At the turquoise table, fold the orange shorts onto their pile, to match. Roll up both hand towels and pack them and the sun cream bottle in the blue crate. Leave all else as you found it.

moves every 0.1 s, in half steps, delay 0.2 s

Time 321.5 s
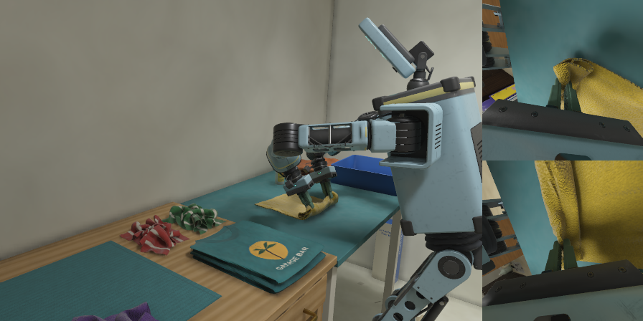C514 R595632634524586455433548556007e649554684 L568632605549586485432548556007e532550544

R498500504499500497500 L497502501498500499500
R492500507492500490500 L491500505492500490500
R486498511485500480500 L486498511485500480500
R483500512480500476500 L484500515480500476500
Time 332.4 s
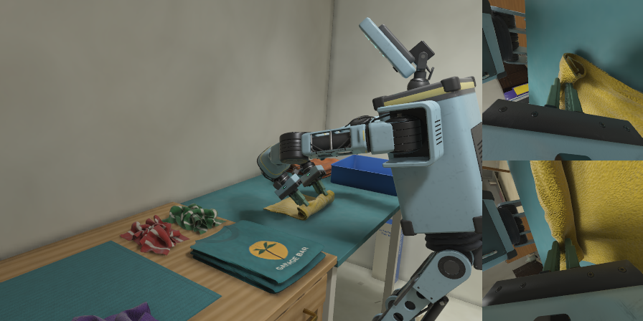C514 R590632639542568439447572544011e637559674 L564632608568567470447573543010e539559555

R484512515499500497500 L480514515
R486514511499500497500 L485514513498500499500
L490508507
hold
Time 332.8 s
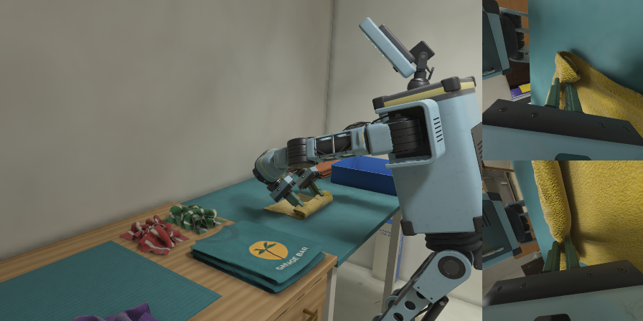C514 R586634642546562437451577541011e629566662 L560635612571562468451577540010e549566566

hold
hold
hold
R499500502500500500510 L499500502500500500510
R499498502501500503517 L499498502501500503518
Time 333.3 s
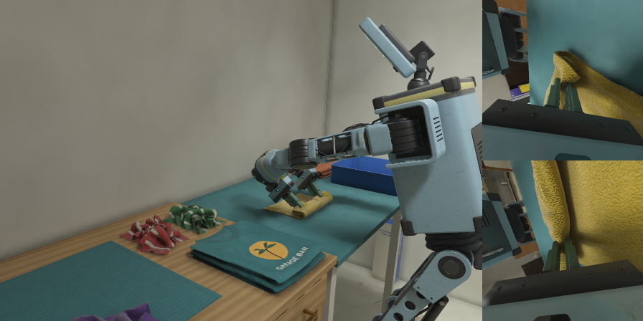C514 R586634642546563437451577541011e629566661 L559635612571562468451577540010e550567566

R497496501503500503500 L499496502503500503500
R496492505503500503500 L495492502503500503500
R487486509505500504500 L487486509505500504500
R479478517506500507504 L479478517506500507504
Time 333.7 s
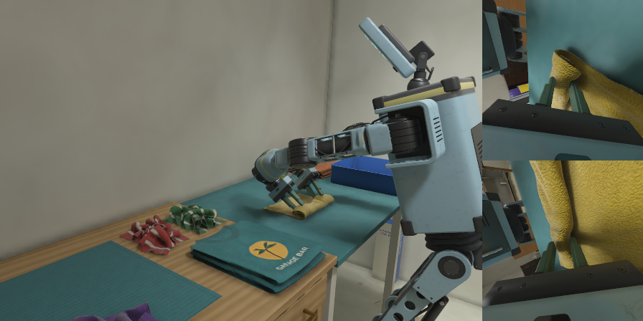C514 R585634643545564437450576542028e629566662 L559635612570564468450576541028e549566566

R476472518506500507500 L477472520506500507500
R479474517507500508504 L480474519507500508504
R486482511513500515500 L486480511511500514500e472458480
R495490506517500521505 L495488502517500521505
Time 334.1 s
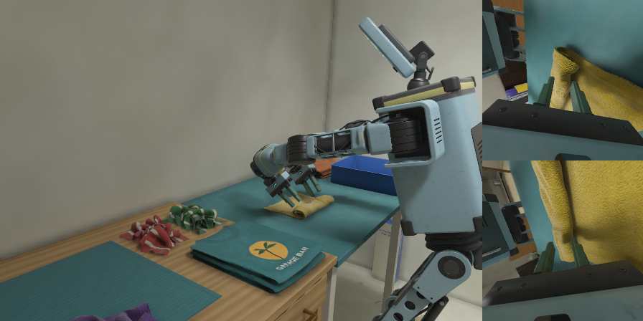C514 R581629646542568440447572545036e628561663 L555630616567568471446572544036e548561567

R502492501520500524500 L502492496520500524500
R504492495523500526504e546444554 L504492495522500528504
R507492494524500529500e545442547 L507492494522500528500
R510492493522500528505 L510492492522500528504
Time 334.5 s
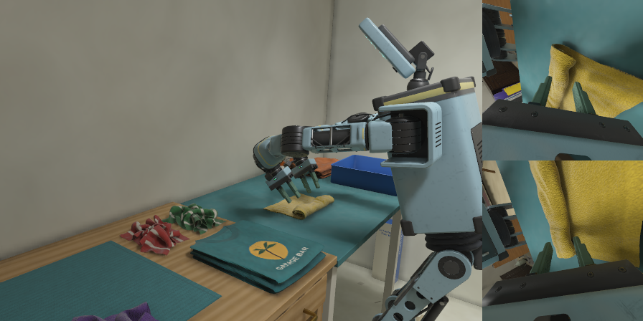C514 R580626647530581450436556553045e637551675 L554627616555581480436556553045e538550556

R510494492522500528500 L513494491522500528500
R510496492523500526504 L511496490524500529505
R510496492522500528500 L510496492524500529500e485456465
R510498492522500528500 L510498492522500528500e491456472
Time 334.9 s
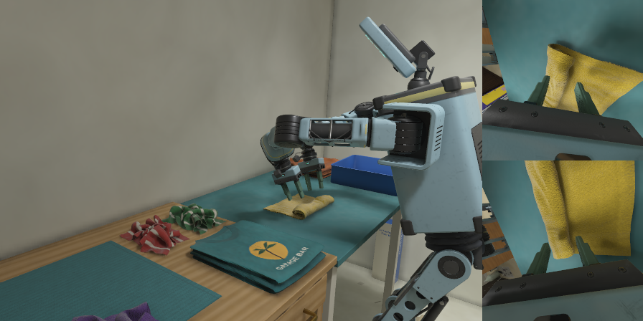C514 R582625646514592464428534560050e643543681 L555626615538592493427535559049e534543548

R510500492523498526500 L510500492521500525500e495462478
R509500491522498523500 L510500492520500523500
R510502492519500522500 L509502491519500522500
R510502492519500522504 L511504490518500524503
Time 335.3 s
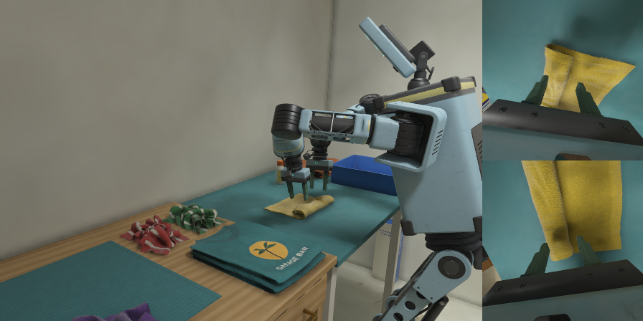C514 R584624644492598482423505563054e649532685 L558625613517598512423505563054e531533540

R512504492519500522500e507490503 L511504490518500524500e498494490
R513506491520500523505 L513506491519500522500
R512508492520500523500 L511508490519500522500
R510506492520500524506 L511508490518500524503
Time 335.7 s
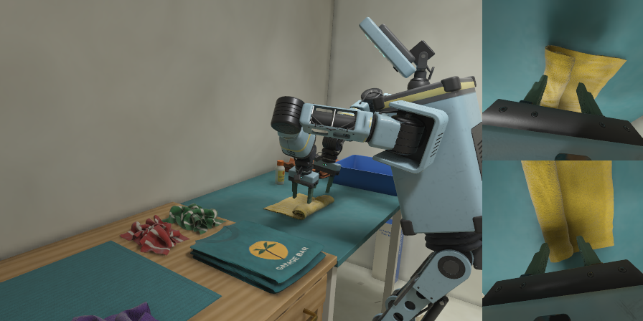C514 R586625642478597493423487563054e650529685 L560626611502597524424486563057e531530539

R511510490518500524500 L511508490520500524500
R512512488519500522500 L513510491520500523500
R509506491515500516500 L510506493515498516500
hold
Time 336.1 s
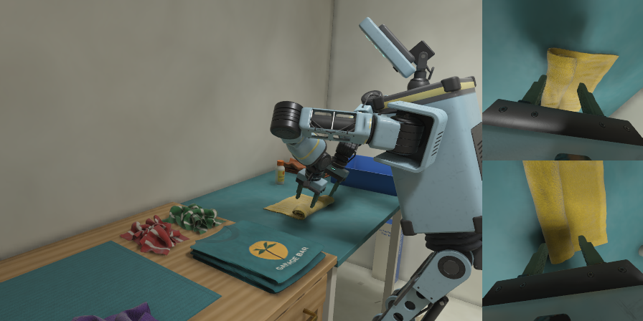C514 R589627639462592507427466560060e651533686 L563627609486592536428466560060e530534537

R500500500501500503500 L500500500501500503500
hold
hold
R501512498499500497500 L499512502498500499500
